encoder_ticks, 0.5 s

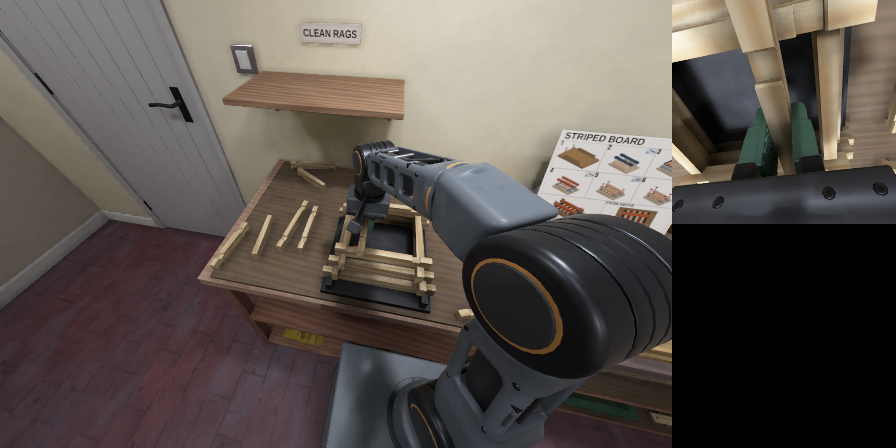R joints -27 7 104 0 69 28, 415 184 965, 0 -1 -100, 1 100 -1, 15. Torso joints 372. Base. Camera 17 182 1398, 66 13 -74, 20 -98 0
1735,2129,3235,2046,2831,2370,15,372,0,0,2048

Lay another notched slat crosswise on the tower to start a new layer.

1729,2117,3169,2046,2910,2376,0,372,0,0,2048
